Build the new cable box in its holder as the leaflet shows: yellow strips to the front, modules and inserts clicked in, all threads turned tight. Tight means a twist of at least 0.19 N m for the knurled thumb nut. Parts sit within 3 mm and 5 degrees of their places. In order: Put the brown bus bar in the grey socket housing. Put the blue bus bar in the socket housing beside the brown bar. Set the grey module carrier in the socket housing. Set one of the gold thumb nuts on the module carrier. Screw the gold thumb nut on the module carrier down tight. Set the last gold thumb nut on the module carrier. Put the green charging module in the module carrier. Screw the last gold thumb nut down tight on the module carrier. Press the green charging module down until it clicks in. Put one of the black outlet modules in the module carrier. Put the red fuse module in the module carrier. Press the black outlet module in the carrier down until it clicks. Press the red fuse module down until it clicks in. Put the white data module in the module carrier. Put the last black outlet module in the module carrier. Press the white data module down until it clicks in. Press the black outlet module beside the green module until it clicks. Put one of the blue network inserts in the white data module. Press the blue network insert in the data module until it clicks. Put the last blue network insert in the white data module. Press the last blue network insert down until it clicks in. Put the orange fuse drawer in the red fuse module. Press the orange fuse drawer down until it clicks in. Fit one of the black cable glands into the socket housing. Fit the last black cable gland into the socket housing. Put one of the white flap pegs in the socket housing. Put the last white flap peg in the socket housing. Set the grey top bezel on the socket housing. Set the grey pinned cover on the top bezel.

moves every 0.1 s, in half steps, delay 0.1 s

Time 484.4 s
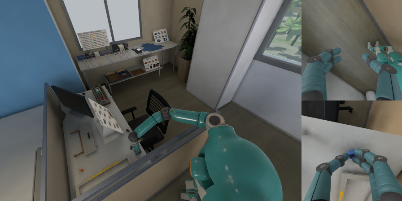C541 R463757382500600500570500429010t500484646i512514646m488508647e526672412 L498673201500600500523500597051t500535646i512467647m488466646e569626182

Rt500508497i500495498m500496497
Rt500509496i500494498m500496497
Rt500509497i500492498m500495498
Rt500509496i500491497m500495498
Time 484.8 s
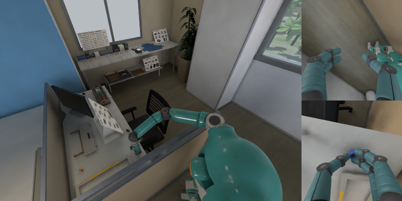C541 R463757382500600500570500429005t500487645i512514646m488506645e526672412 L498673201500600500523500597051t500535646i512467647m488466646e569626182

Ri500490496
hold
hold
R500476500i500490496 Lt500491500i500508500m500508500
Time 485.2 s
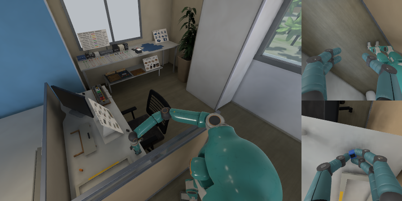C541 R463757382500600500570500429004t500488644i512514646m488505645e526672412 L498673201500600500523500597051t500535646i512467647m488466646e569626182

R500450500 Lt500488500i500512500m500512500
R502428501500502500500 Lt500489500i500511500m500511500
R508420502498504499500 Lt500492498i500506499m500506499
R521414512500506500500 Lt500498500i500503500m500502500
